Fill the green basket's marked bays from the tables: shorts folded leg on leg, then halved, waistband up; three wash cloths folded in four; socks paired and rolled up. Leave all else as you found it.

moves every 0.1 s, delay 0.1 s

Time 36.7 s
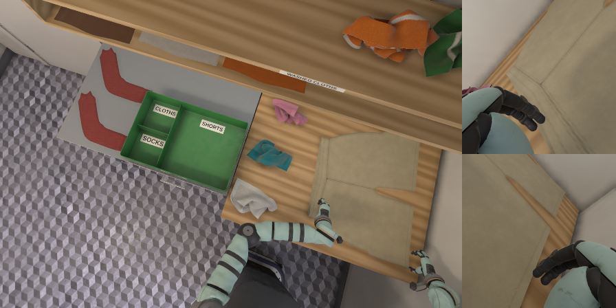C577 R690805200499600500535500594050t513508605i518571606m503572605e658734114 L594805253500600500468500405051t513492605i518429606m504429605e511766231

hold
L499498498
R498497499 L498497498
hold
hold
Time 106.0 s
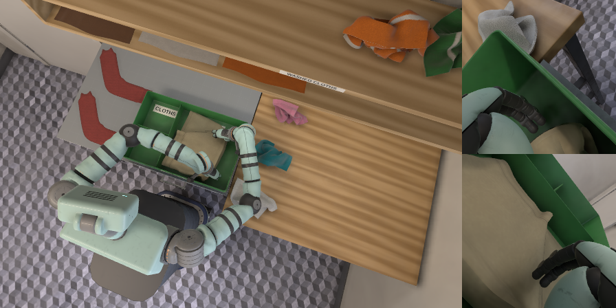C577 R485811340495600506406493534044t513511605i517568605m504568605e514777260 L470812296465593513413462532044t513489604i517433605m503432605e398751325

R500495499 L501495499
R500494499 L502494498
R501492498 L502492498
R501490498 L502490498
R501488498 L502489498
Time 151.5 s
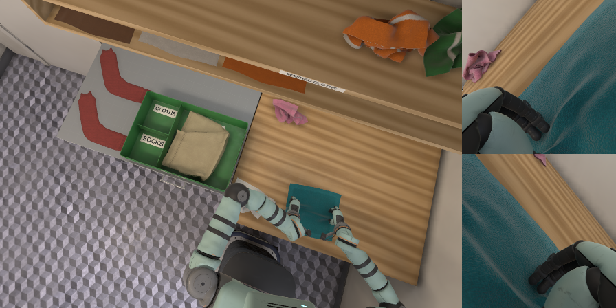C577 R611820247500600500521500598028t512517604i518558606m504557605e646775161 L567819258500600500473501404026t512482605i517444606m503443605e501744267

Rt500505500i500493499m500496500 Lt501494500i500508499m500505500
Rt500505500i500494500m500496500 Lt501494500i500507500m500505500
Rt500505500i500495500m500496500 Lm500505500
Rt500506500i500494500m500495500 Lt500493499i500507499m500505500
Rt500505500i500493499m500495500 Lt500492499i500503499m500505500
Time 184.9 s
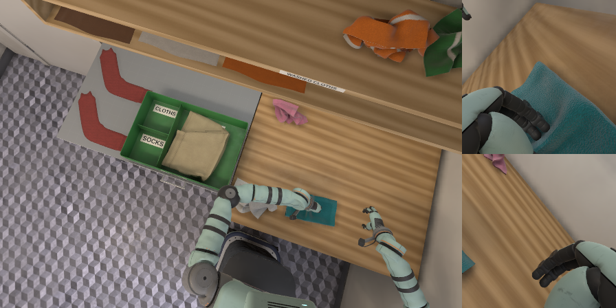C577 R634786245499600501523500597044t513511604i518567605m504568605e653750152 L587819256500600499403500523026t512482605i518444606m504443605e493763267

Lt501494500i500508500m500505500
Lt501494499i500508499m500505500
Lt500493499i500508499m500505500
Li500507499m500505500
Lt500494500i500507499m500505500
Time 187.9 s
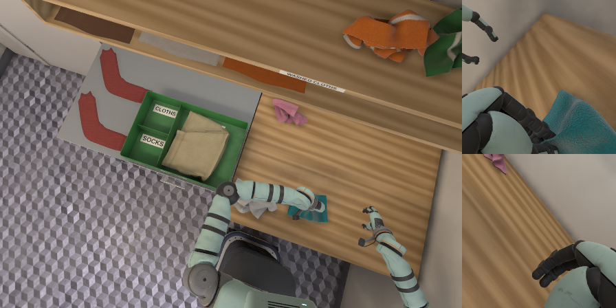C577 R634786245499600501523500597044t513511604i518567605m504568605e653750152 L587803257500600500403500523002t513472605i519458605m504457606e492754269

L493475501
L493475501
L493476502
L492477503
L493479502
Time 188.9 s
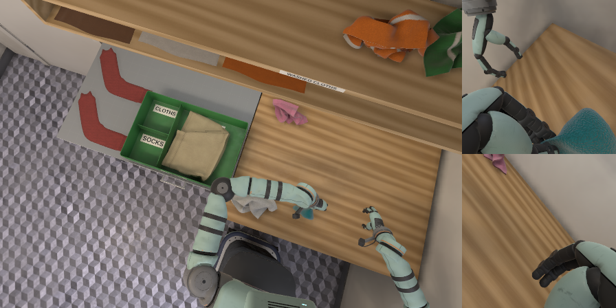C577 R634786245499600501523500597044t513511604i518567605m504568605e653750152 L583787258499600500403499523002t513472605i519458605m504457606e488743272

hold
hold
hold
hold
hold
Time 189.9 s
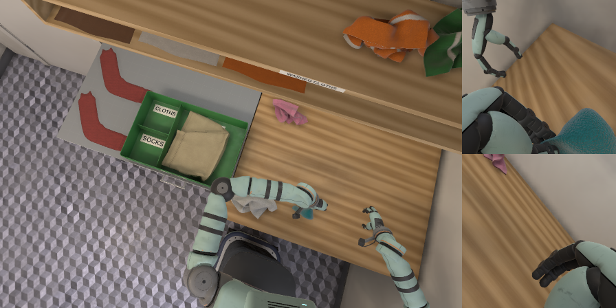C577 R634786245499600501523500597044t513511604i518567605m504568605e653750152 L583787258499600500403499523002t513472605i519458605m504457606e488743272

hold
hold
hold
hold
L489487503500496500500e490488503
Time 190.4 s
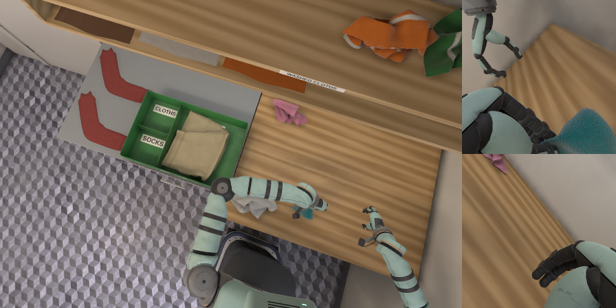C577 R634786245499600501523500597044t513511604i518567605m504568605e653750152 L583787258499600500403499523002t513472605i519458605m504457606e488743272

L480475508500491500500
L476471509500489500500
L475471510500489500500
L474471511500489500500
L473472511500488500500
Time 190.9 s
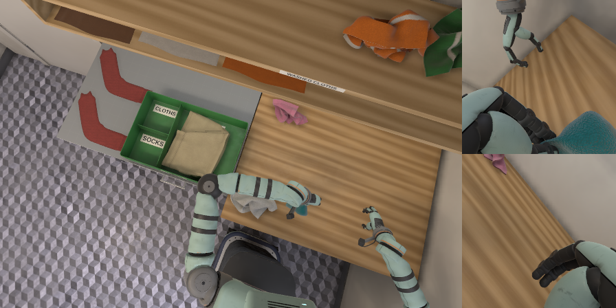C577 R634786245499600501523500597044t513511604i518567605m504568605e653750152 L572774263500600500400500506002t512472604i519459605m504457606e477733274

L471474512500488500500
L470478513500488500500
L468484514500487501500
L467489514500486501500
L467493515500485500500
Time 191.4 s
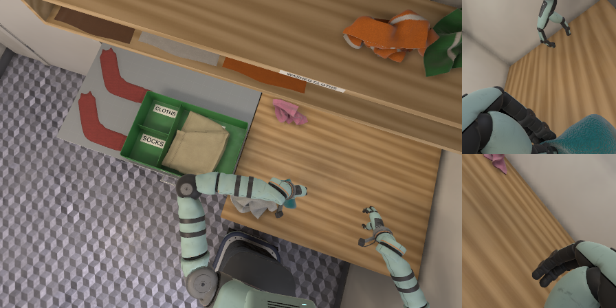C577 R634786245499600501523500597044t513511604i518567605m504568605e653750152 L556763271500600500402500481001t511472604i518459605m505457606e461723272

L466496515500485500500
L465496516500485501500
L464496516500485501500
L464497516500485501500
L464497517500485501500
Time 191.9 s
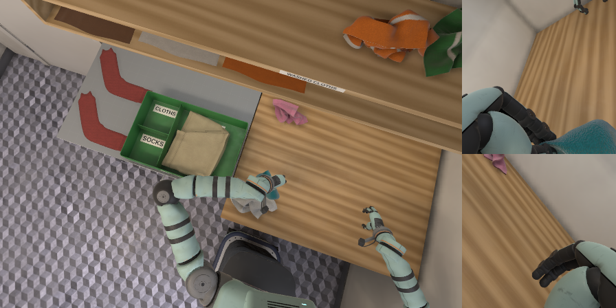C577 R634786245499600501523500597044t513511604i518567605m504568605e653750152 L536761280500600500411500453001t510472604i518460605m505457606e443719267

L464497517500485500500
L463497517500485500500i497520489
L463497517500485501500
L464497517500485501500m500514492
L464497517500485500500
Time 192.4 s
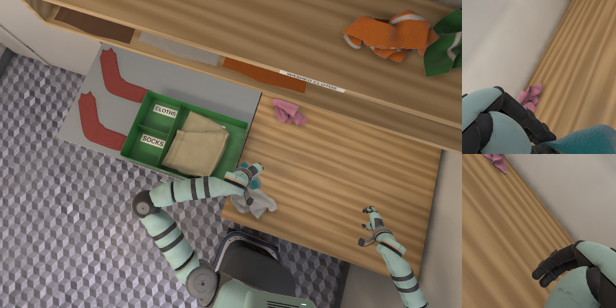C577 R634786245499600501523500597044t513511604i518567605m504568605e653750152 L516760290500600499429499430001t509472604i518460605m505457606e428718259

L465497517501486500500t508467485
L465498517501486501500
L466498517500486501500m502515492
L467498516500487500500t509467484i497520489
L468498515500488500500t509467484
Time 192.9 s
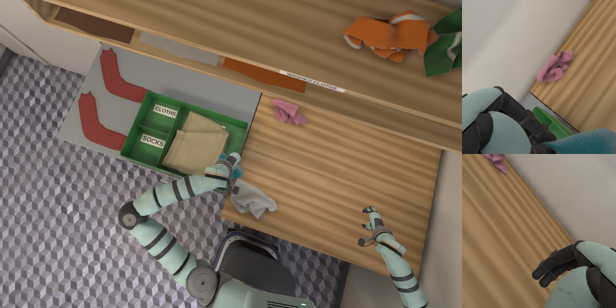C577 R634786245499600501523500597044t513511604i518567605m504568605e653750152 L497760300500600500450500413001t507472604i518460605m502456607e418717250

L469498515500489501500
L472499513500490501500t509466484
L483499507500493500500
L495498502m502516492
hold
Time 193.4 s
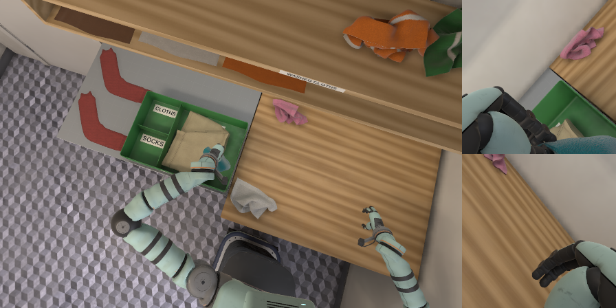C577 R634786245499600501523500597044t513511604i518567605m504568605e653750152 L484760307500600499466499406001t507472604i518461604m502456607e413717245

hold
Lm501516491
Li496520489
hold
L500498498
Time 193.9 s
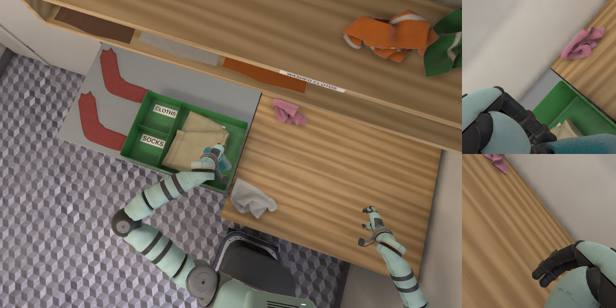C577 R634786245499600501523500597044t513511604i518567605m504568605e653750152 L484760307500600499466499406000t507472605i518461604m503457607e413717245

hold
hold
hold
B500502500
B500508500
B500518500
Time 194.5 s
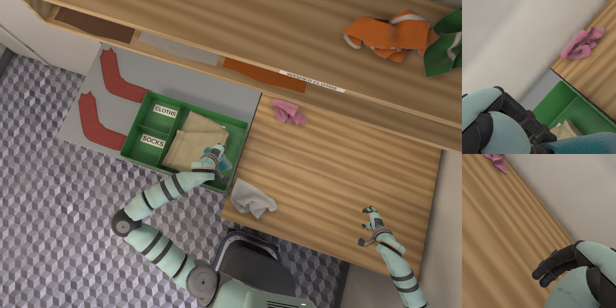C577 R634786245499600501523500597044t513511604i518567605m504568605e653750152 L484759307500600500466499406000t507472605i518462604m503457607e413717245

R496497500499500499500 B500529500
B500539500
R495497501 B500547500
B500554500
B500559500
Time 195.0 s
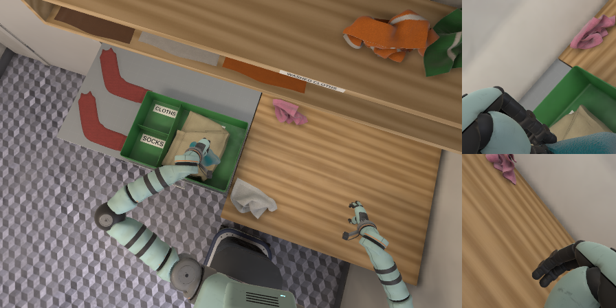C577 R620786251500600500523500597044t513511604i518567605m504568605e637750159 L471759312499600500466499406000t507472605i518462604m503457607e396717251

R500498499 B500563500
B500565500
B500565500
B500563500
B500560500
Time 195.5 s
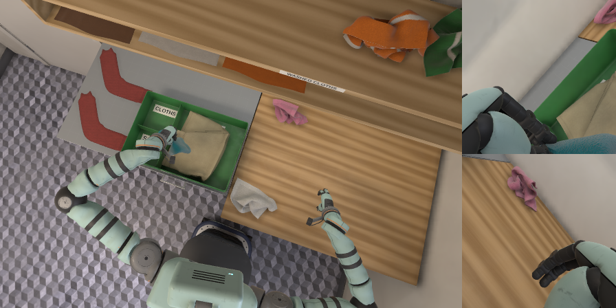C577 R585786265500600500523500597044t513511604i518567605m504568605e604750172 L435760327500600499465499406000t507472605i518462604m503457607e364717265

B500555500
L502498498 B500548500
B500539500
B500530500
B500521500
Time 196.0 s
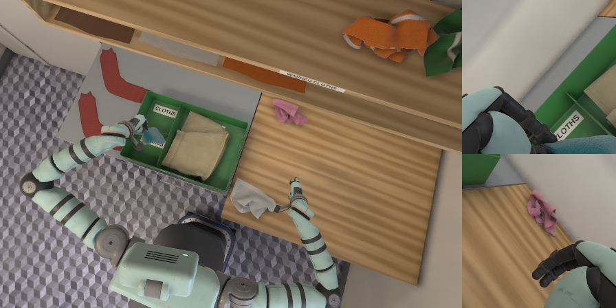C577 R559786275500600500523500597044t513511604i518567605m504568605e577750182 L409760337500600499465499406000t507472605i518462604m503457607e337717275

B500510500
hold
hold
B500500500
hold
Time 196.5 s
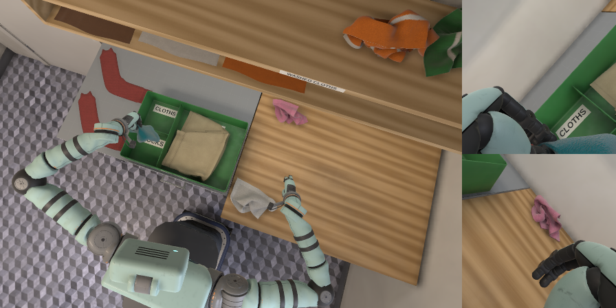C577 R553786277500600500523500597044t513511604i518567605m504568605e572750184 L404760339500600500465499406000t507472605i518462604m503457607e332717278

hold
hold
hold
hold
hold
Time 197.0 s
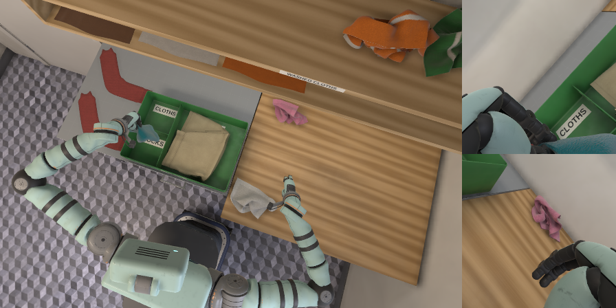C577 R553786278500600500523500597044t513511604i518567605m504568605e572750185 L403760340500600499466499406000t507472605i518461604m503457607e332717277

hold
hold
hold
hold
hold
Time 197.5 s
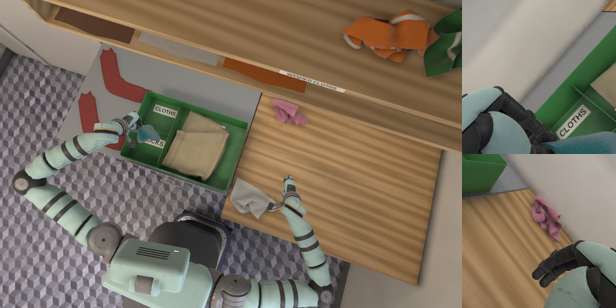C577 R553786278500600500523500597044t513511604i518567605m504568605e572750185 L403760340500600499465499406000t507472605i518461604m503457607e332717277

hold
hold
hold
hold
hold
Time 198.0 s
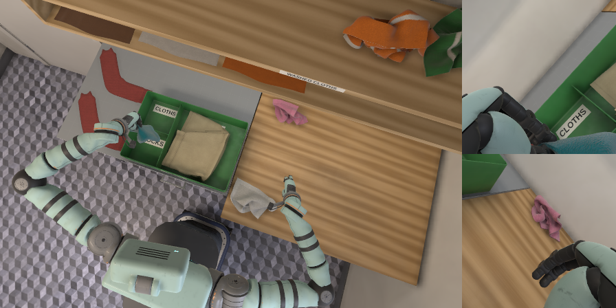C577 R553786278500600500523500597044t513511604i518567605m504568605e572750185 L403760340500600499465499406000t507472605i518461604m503457607e332717277

hold
hold
hold
hold
hold
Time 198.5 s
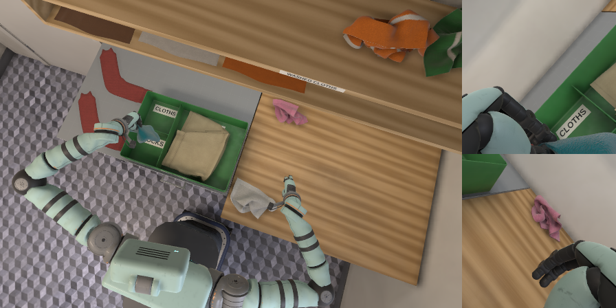C577 R553786278500600500523500597044t513511604i518567605m504568605e572750185 L403760340500600499465499406000t507472605i518461604m503457607e332717277

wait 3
L498506500500497500500
L496513501500493500500
L496516502500491500500
L496516503500491500500
L497517504500491500500
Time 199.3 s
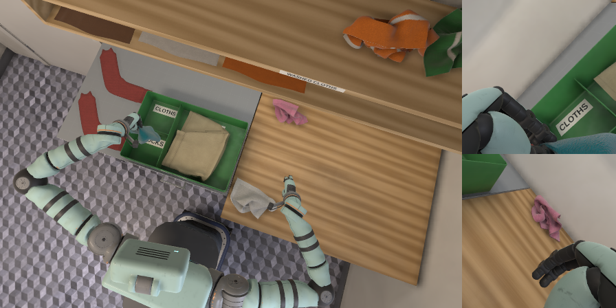C577 R553786278500600500523500597044t513511604i518567605m504568605e572750185 L402765340500600499474499404000t507472604i518462604m503457607e332718278

L498517505501491500500
L498515505501491500500
L499514505500490500500
L501513505500491500500
L501511505500494500500
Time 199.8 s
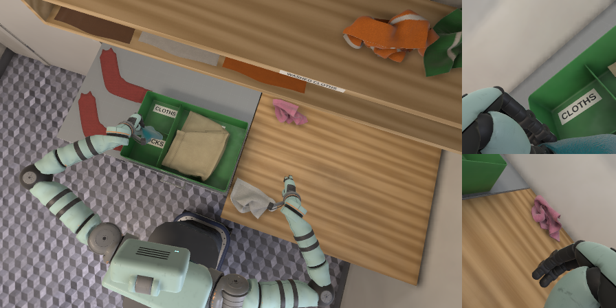C577 R553786278500600500523500597044t513511604i518567605m504568605e572750185 L401775344500600500492500400000t506472604i518462604m503456607e335721282

L502510507500497500500
L504509509
L505508511
L505507512
L506507513
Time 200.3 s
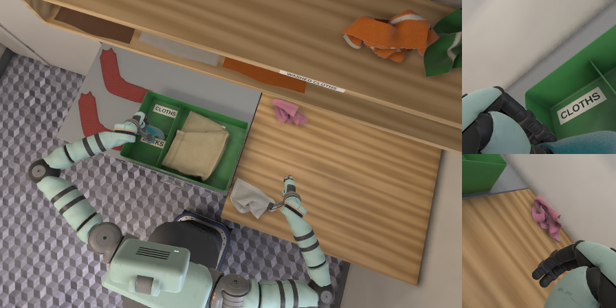C577 R553786278500600500523500597044t513511604i518567605m504568605e572750185 L403781348500600499497499400000t506472604i518462604m503456607e339724287

L506507514501500500500
L506507514
L506507513
L505507512
L504508511
